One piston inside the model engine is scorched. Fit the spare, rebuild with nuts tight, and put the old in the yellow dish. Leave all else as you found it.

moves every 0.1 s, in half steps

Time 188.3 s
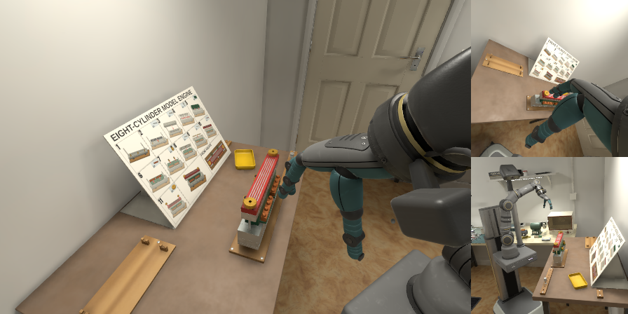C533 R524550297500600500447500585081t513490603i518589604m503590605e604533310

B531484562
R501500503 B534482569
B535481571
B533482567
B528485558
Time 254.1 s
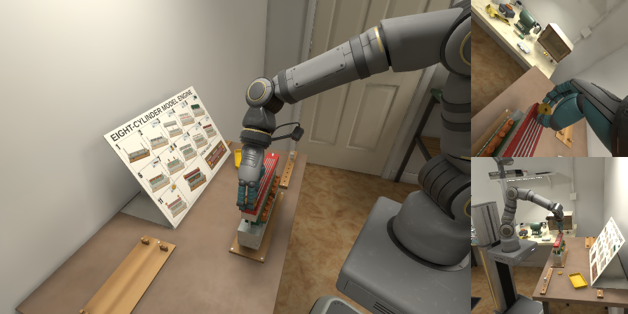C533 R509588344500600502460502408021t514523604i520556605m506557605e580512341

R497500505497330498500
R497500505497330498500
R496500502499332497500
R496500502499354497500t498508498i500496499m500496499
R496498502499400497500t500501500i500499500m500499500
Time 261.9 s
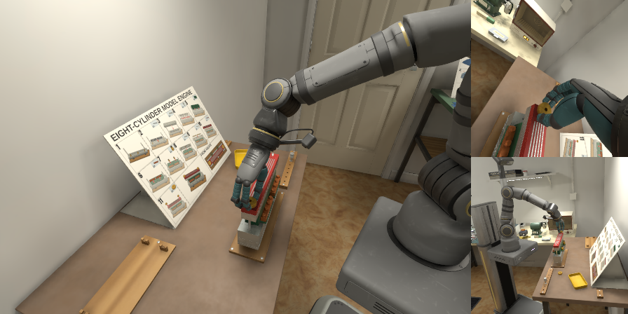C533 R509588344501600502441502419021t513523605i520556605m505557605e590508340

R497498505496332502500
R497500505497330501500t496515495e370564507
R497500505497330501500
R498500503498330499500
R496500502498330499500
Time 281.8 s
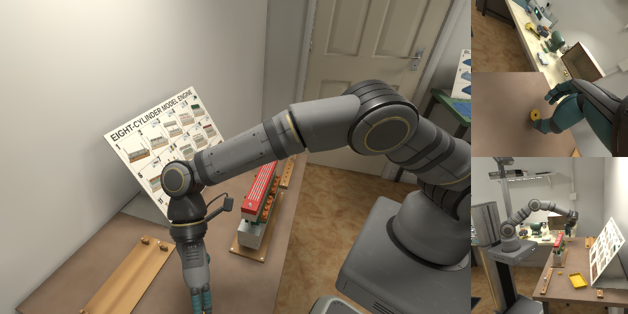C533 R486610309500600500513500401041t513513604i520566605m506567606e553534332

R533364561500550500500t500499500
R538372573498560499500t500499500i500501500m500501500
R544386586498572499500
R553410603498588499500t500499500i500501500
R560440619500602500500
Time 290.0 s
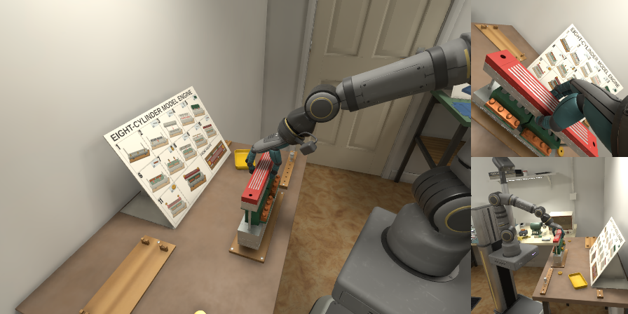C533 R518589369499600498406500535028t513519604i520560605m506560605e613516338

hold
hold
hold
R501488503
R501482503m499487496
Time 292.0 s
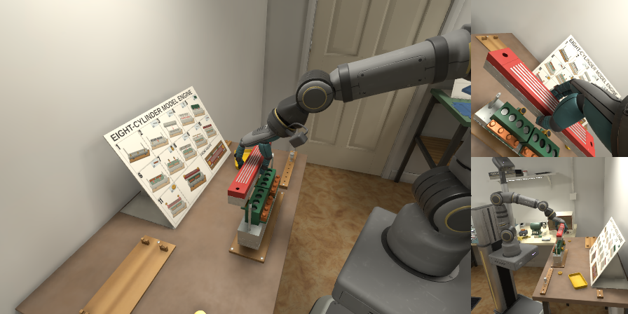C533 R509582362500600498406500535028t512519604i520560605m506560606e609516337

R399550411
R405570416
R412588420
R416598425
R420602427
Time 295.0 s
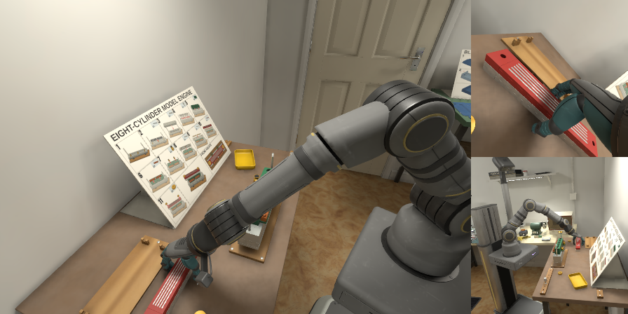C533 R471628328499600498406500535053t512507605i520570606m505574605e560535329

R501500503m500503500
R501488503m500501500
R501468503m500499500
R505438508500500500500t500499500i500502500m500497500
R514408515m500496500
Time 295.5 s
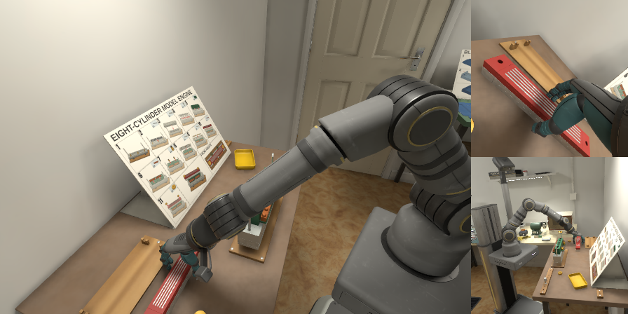C533 R471623329499600498406500535053t512507605i520571606m505575605e562534330

R527388530t500496500i500504500m501500500
R541378545
R553378557501500498500t500494500i500506500m500504500
R558378562i500504500
R564382568t501495500i500505500m500505500
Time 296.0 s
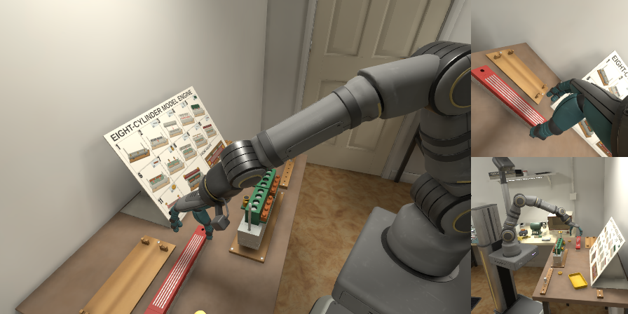C533 R479600337499600499406500535064t512501605i520578606m505578605e576524337

R570390574t501496500i500504500m500504500
R580412584t500495500i500505500m500506500
R590442595501500498500t500496500
R597476604t500496499i500504499m500504500
R599506607i500502500
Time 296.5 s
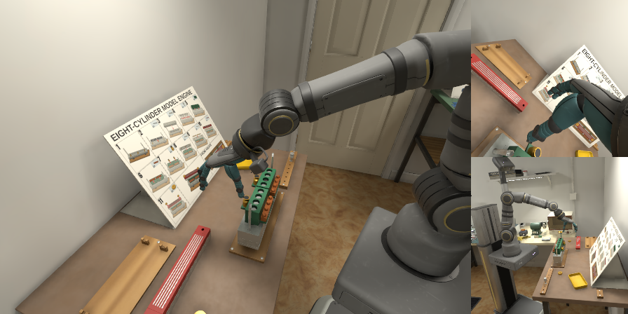C533 R495587354499600499406500535078t513494604i520585605m505585605e594517339

R599528607501500498500t500497499i500503499m500503500
R600538606
R599544605t500497499i500502499m500504500
R599546605
R587554593t500498500
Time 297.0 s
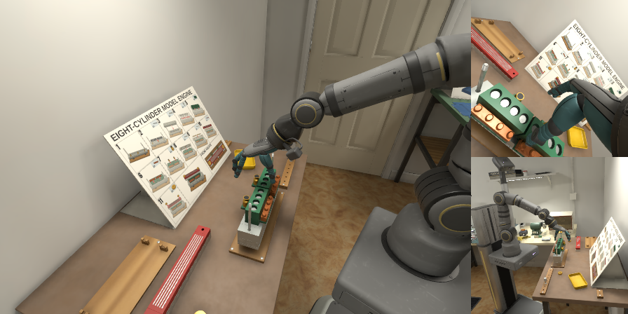C533 R515595374500600499406500535081t513491603i520585606m505589605e605516338

R563568570
R539576544
R519574523
R510558511503500499500
R504536505
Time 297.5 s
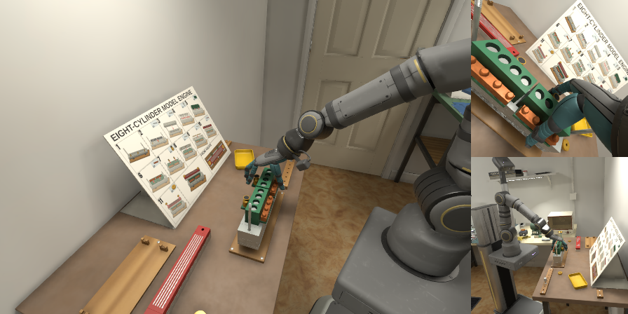C533 R521607381500600500406500535081t512490603i520585606m505589605e602516341

hold
Ri500504499
Rt500505501i500502499m500494500
Rt500511501m500489500
Rt500508501m500488500
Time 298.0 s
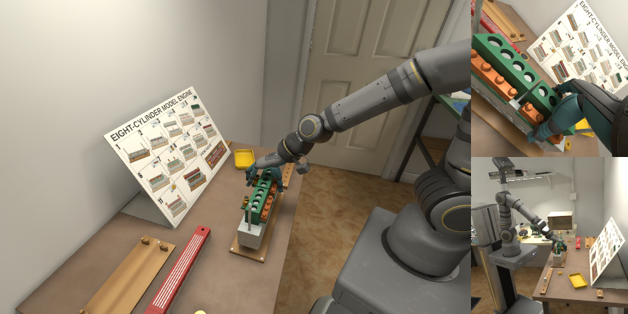C533 R521609381500600500406500535078t513494604i520586605m505584605e601516341

Rt500504501i500498500m500501500
Rt500510503i500494502m500501501
Rt500519503i500491502m500497501
R499494502t500521502m500494500
R499484502t501520501i499491502m500493500
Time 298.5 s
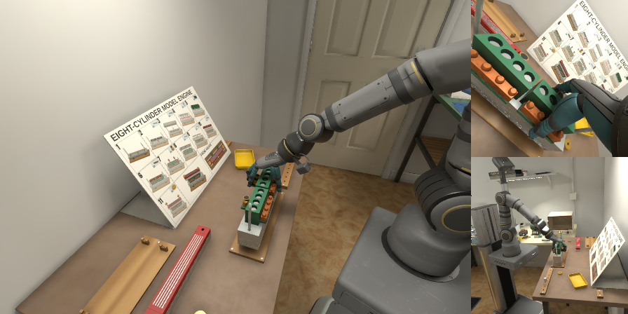C533 R522609381500600500406500535070t512500606i520583606m506582606e601516341

R497468501m500492500
R499448502i499490502
R499438502
R501432503
R501442503
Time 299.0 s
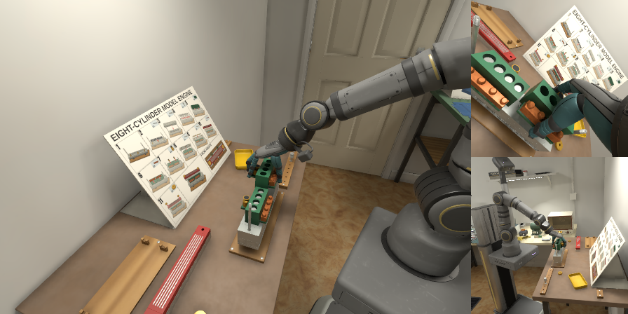C533 R521599381500600500406500535069t513500606i520583606m506581606e606516339

hold
R501480503
hold
hold
hold
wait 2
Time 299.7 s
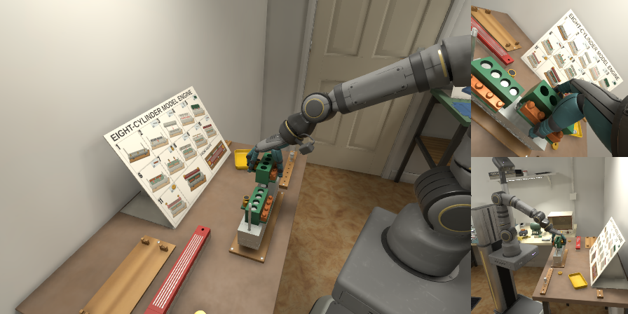C533 R521596381500600500406500535069t513500606i520583606m506581606e608516338

R484488500500516500500
R468478500499534497500
R442474503499556497500
R424474506500572496500
R418500521503574499500
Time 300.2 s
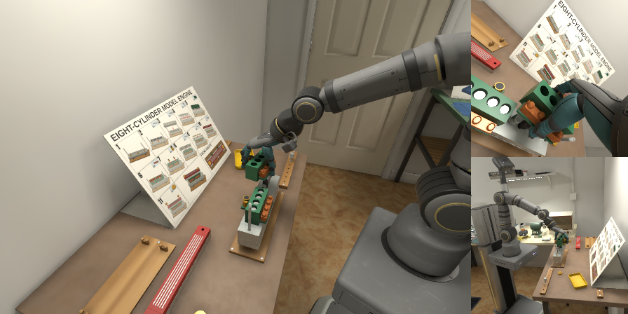C533 R516593381502600500414502550069t513500606i520583606m506581606e603516339

R421536539504566500500t500517501
R430574556503550502500
R436598565502538501500
R444610567502530501500
R449616567502528501500
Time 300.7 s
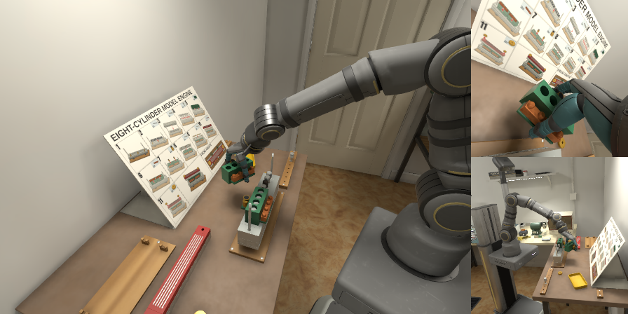C533 R502603389503600500438502579069t513500606i520583606m506581606e583521348

R456614562502524501500
R463608550502518501500
R477590535502512501500
R488570521
R497546510
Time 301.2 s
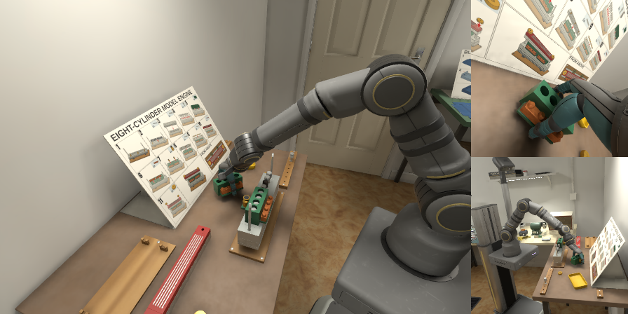C533 R494625399503600500450501587069t512500606i520583606m506581606e567531353

hold
hold
hold
hold
hold
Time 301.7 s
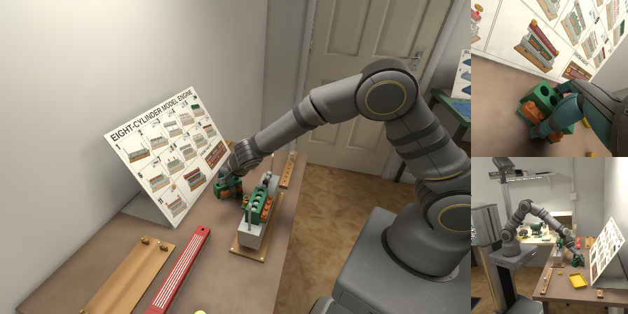C533 R494628400503600501450500587069t512500606i520583606m506581606e565533353

hold
R502502501t500511501i500494501m499495500
Rt500503500i500498500m500498500
Rt500499500i500501500m500501500
Rt500499500m500501500
Rt500499500i500501500m500502500
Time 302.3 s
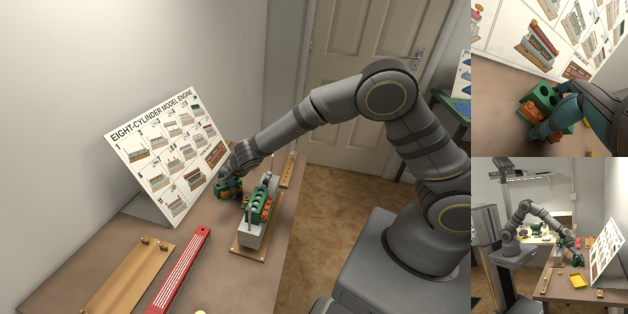C533 R494628400503600501450500587072t513498605i520584606m506582606e565533353

Rt500499500m500503501
Rt500498500m500505501
hold
Rt500499500m500505500
hold
hold
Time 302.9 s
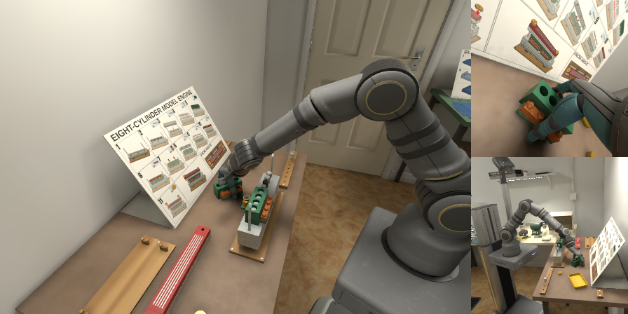C533 R494628400503600501450500587079t512494605i520585606m506587606e565533353

Rm500503500
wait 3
Ri499499500m500501499
hold
hold
Rm499500500
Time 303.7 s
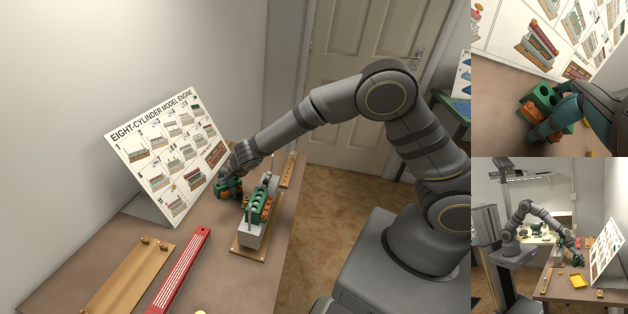C533 R494628400503600501450501587079t512494605i520584606m506588605e565533353

Ri500501500m499499500
Rm499499501
hold
Rt500501500m500498501
hold
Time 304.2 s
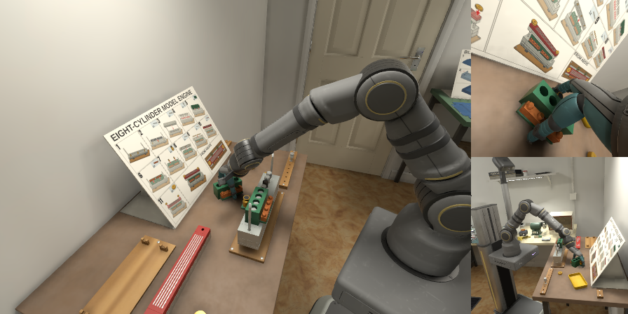C533 R494628400503600501450501587079t512495605i520585606m506587606e565533353

Ri501499500
hold
Rm500498500
hold
R500502500m500497500
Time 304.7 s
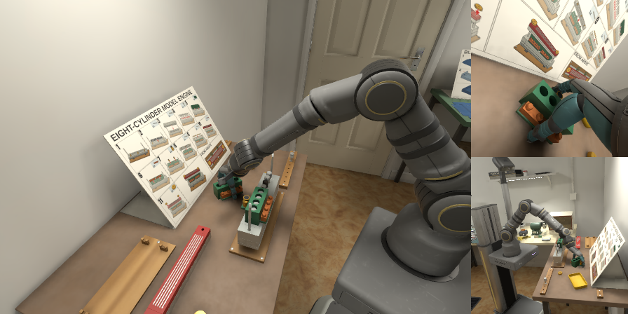C533 R494628400503600501450500587078t513495605i520584606m506587606e565533353

Rm500497501
hold
Rm500497501
hold
hold
hold
Rm500496500
hold
hold
Rm500497501
hold
Rm500498501
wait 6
Rm501499500
hold
hold
R500498500
R500480500
R500454500t500501501i499499501m500497501
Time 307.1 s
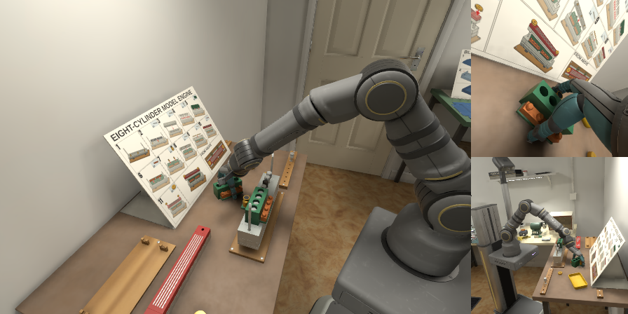C533 R494628400503600501450501587077t512495605i520584606m506585606e565533353

R501420503498496499500t500500501i499500500m500501500
R501394503500490500500t500502500i500498500m499499499
R502376501499478502500m499498499
R508368495499466502500t500504499i500495499m499495499
R526372483497454501500t500508499i500492499m500491499
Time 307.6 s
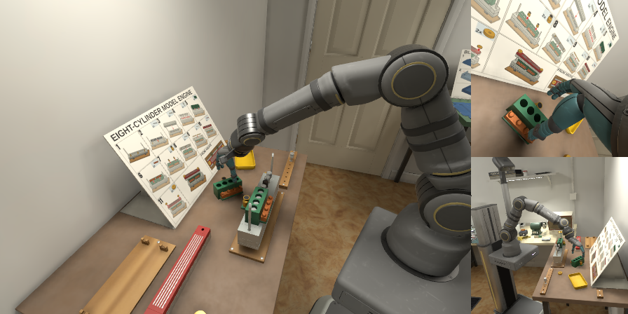C533 R494611400502600501445501583072t513498605i520582606m505583605e575526353

R548386466497446501500t500503500i500499500m500498500
R575420444499444502500i500499500m500498500
R595452426499446502500t500504500i500494500m500495500
R607480417499450502500t500511500i500489500m500488500
R608498415499452502500i500489500m500488500
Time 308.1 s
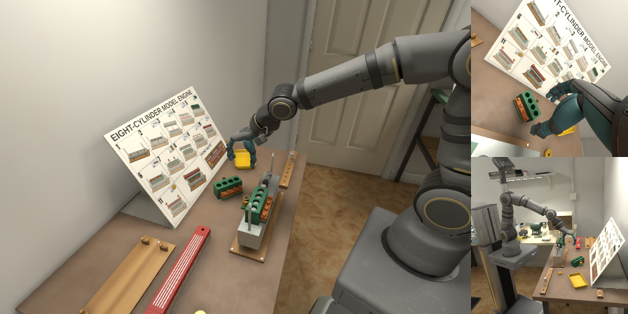C533 R507593389501600500418500557053t513506605i520571605m505572605e596517344

R594524428499454502500t500510500m500490500
R573544443499458502500t500503500i500495500m500495500
R545558466498470499500t500503500i500496500m500497500
R524558484t500500499i500499500m500499500
R510542494t500505499i500497499m500497499
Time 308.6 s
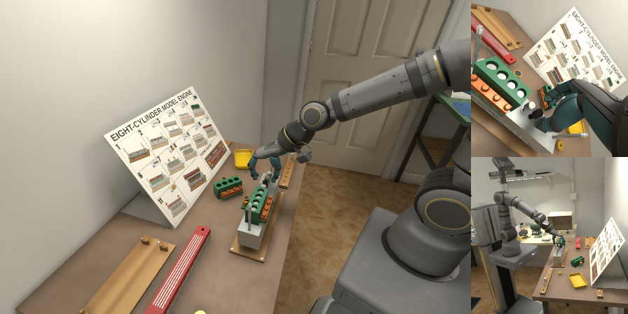C533 R521600378500600500407500536035t513515605i520562605m505562605e605516336

R504524500t500502500i500497500m500497500
Rt500504500i500495500m500496500
Rt500504500m500496500
Rt500504500i500495500m500496500
Rt500504500i500495500m500496500
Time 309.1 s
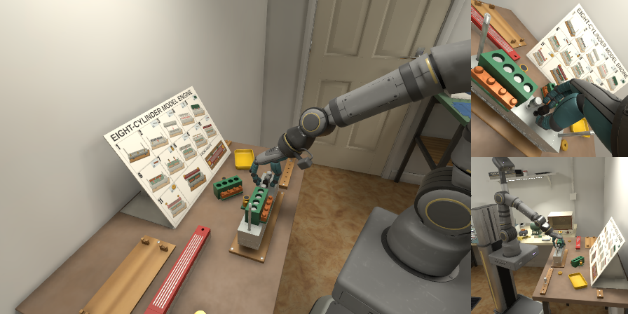C533 R521603378500600500406500535024t513520604i520557605m505557605e604516337

Rt500504500i500495500m500496500
Rt500504500i500495500m500496500
Rt500504500i500495500m500496500
Rt500504500i500495500m500496500
Rt500504500i500495500m500496500
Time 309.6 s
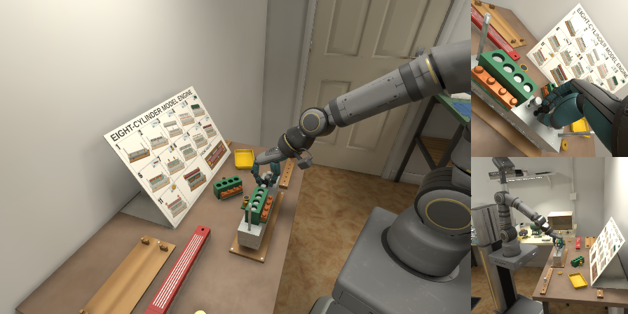C533 R521604378501600500406501535013t513525604i520550606m505551605e604516337

Rt500499500i500499500m500496500
Rm500496500
Rm500495500
Rt500502500i500498500m500499500
Rt500508499i499496499m500499499
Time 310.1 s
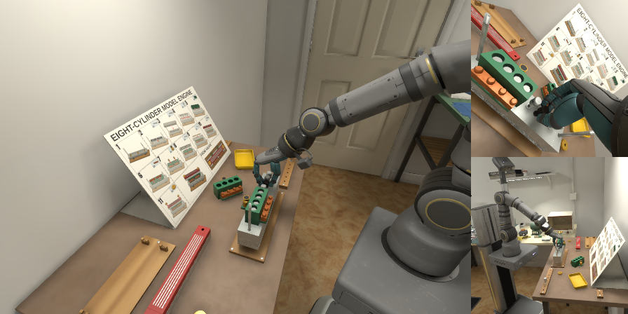C533 R521603378501600500406500535011t513523605i520548606m505546605e604516337

Rt501511497i499495498m500499498
R500498500i499495498m500497498
R500492500t501510497i499494498
R500482500m499496498
R501474503t501509498
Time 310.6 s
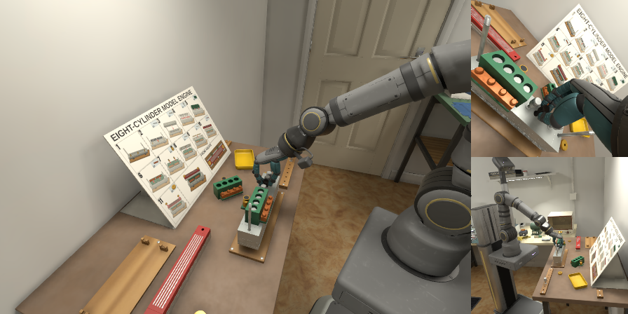C533 R521603378501600500406501535008t512526604i521548606m505547605e604516337

R501470503
R501466503
R499466502
R499474502
hold
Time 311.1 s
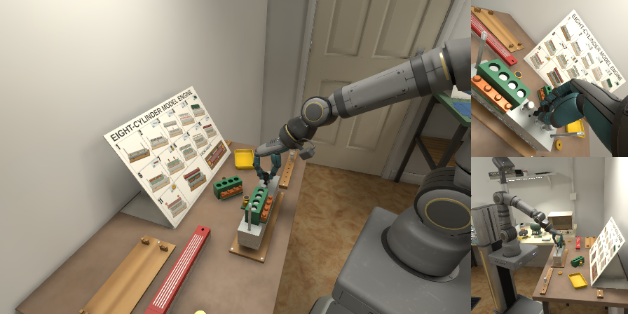C533 R521597378500600500406500535008t512527604i521548606m505546604e607516334

hold
hold
hold
R500476504499500502500
R500456512498502503500
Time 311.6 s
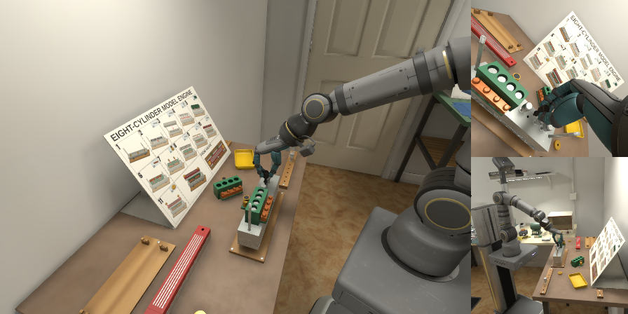C533 R521595378500600500406500535008t512527604i521548606m505546604e607516334

R497442537491506511500
R494446566483512518500
R490468592475518522500i498493497m500498499
R489494605473520526500
R489520610470520527500
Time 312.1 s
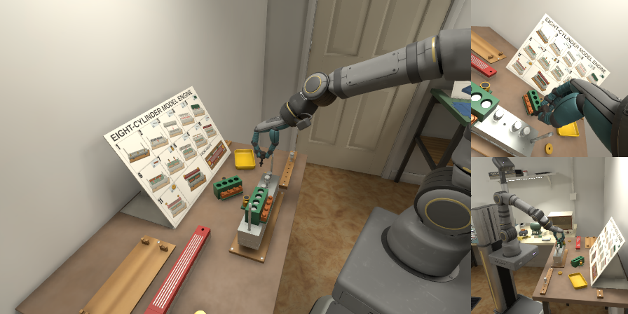C533 R519588391488598488410494543008t512527604i520548605m505546604e605516338

R491538611472520528500
R492550612470522527500
R491554611471522525500t502511496i498492497m500497499
R491556611470522524500t502512496i498491497
R491556611470520524500t502513496m500496499
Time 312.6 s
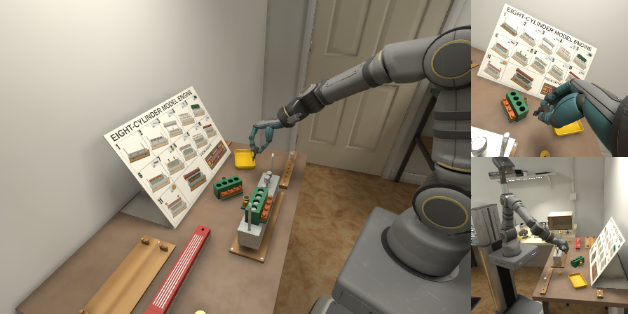C533 R517597411469591471418490557007t512527604i520548606m505546604e593519353

R489558610468520523500
R490558608465518524500
R490558608465518524500m500496498
R490558608464518521500
R490558608464518521500
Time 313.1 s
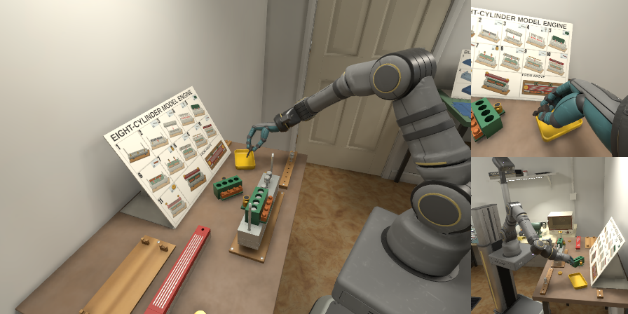C533 R515607432453577457427493568007t512527604i521548606m505545605e584531373

R490556603463516520500
R490552592467514517500
R492544577473512514500
R494528550482508510500
hold
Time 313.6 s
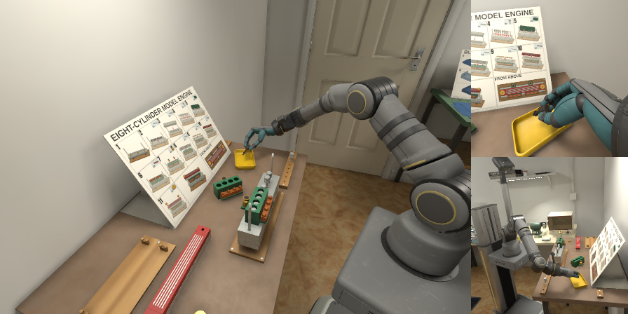C533 R513615446443563448433499574007t512527604i521548606m505545605e582549389

R498504511t503510497m500497499
Rt503508498i498492497m500498499
hold
Rt502508498
Rm500499499
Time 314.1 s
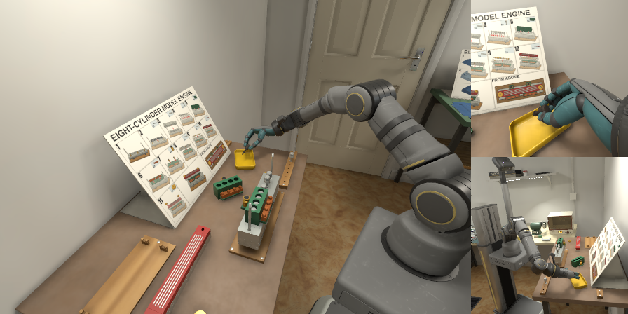C533 R513616448441561448433500575008t513526604i521548606m505545605e582551390

hold
hold
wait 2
R499498497
hold
hold
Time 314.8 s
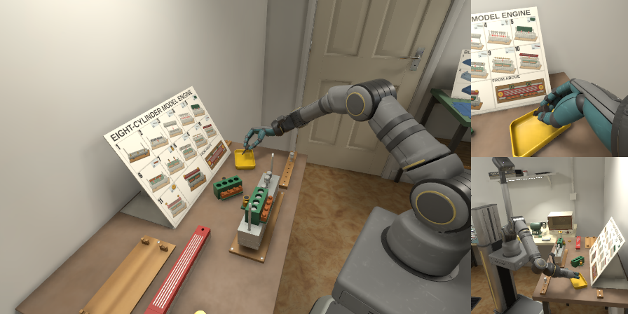C533 R513616447441561448433500575008t513527604i521548606m505546604e582550390

hold
hold
R502518501
R502534501
R502544501
R502542501
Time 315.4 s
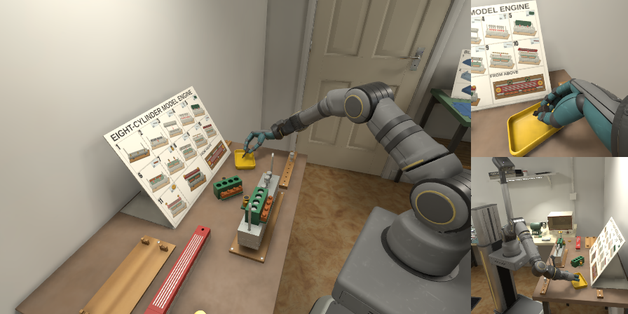C533 R513620447441561447433500574008t513527604i521548606m505546604e582552391

R500530500
hold
R500506500
hold
hold
Rt500505499i499496499m500499500
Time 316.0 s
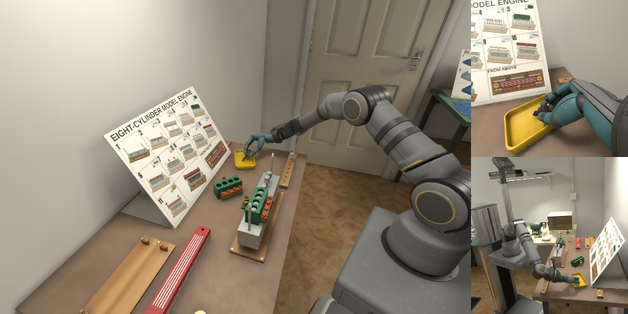C533 R513623447441561448433500574008t513527604i521548606m505546604e582555392

Rt499500500i500499500m500499500
Rt500499500i500501500m500501500
Rt501498500i500502500m500502500
Rt501498500i500502500m500503500
Rt500497500i500503500m500503500
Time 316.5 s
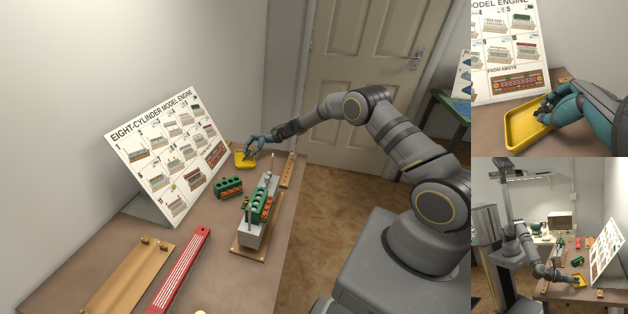C533 R513623447441561448433500574012t513524605i521550606m505548605e582555392

Rt500493499i500510499m500511500
Rt500494500m500511501
Rt500497500i499507500m500509501
Rt500499500i499503500
hold
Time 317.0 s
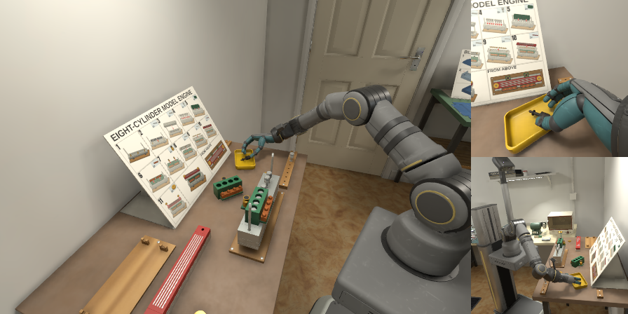C533 R513623447441561448433500575029t512518604i520560605m505559605e582555392

hold
R500486500
R502464501
R520444498505498496500
R554434490513494494500m501501500
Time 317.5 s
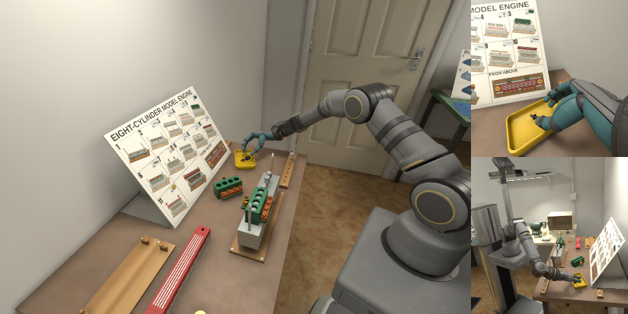C533 R513620447441562448433499574030t513518604i520561605m505560606e582552391

R589438483523490488500t500499500i500501500
R614448479530488485500
R615462478533486483500e534430455
R603474479536484482500
R585486483536482482500
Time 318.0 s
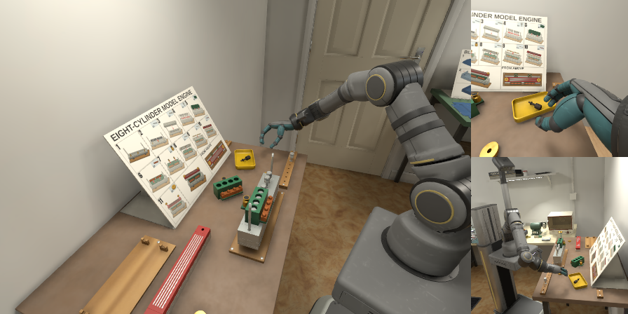C533 R530611444450574456429493570031t512517604i520561605m506561606e588538383

R566492486534480481500
R554498488534480478500
R543502490534478478500
R536504491534478478500
R533506492532478477500
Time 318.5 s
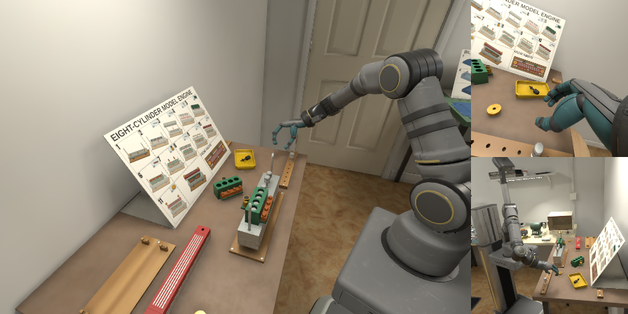C533 R543611442465589469419488558031t512517604i520561605m506561606e591532377

R528506491532478477500
R526506492531478474500
R526508492531478474500
R526508492530478473500
R526508492528478472500
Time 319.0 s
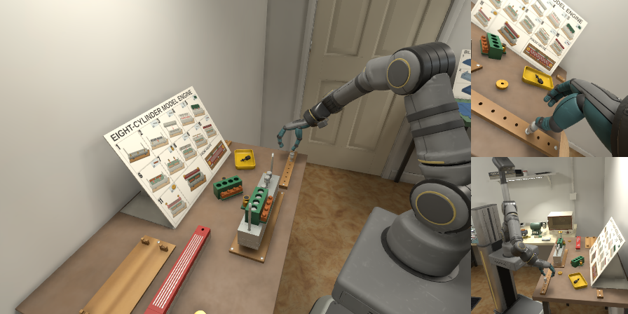C533 R549612441484598485410491543031t512517604i520561605m506561606e591529373

R525508494528478472500
R520506493522482478500
R514504496515488486500
hold
hold
